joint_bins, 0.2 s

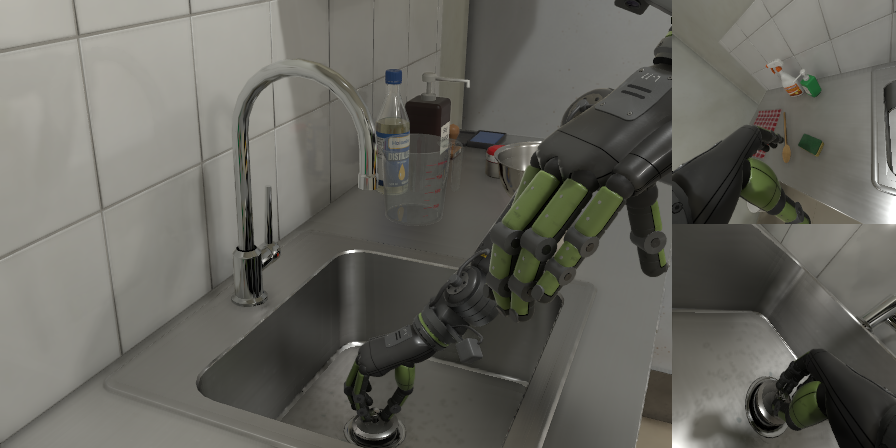R joints 84 92 -129 103 1 -24 100, 378 -529 37, 14 -5 -99, 94 -30 14, 14, tips 15 33 124, 21 61 125, 4 62 125, -12 56 122, -28 58 109. L joints 126 6 -84 91 89 -96 85, 421 -72 479, 0 0 -100, -100 0 0, 96, tips 15 12 123, 21 -106 124, 4 -106 125, -13 -107 122, -28 -104 102. Torso joints 418. Camera 712 294 697, -29 -88 -38, -95 32 -1

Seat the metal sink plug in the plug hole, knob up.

126 122 130 120 160 135 103 1 128 128 128 128 128 128 128 128 128 128 128 128 128 128 128 128 128 128 128 128 128 128 255 128 128 128 128 128 128 128 128 128 128 128 128 128 128 128 128
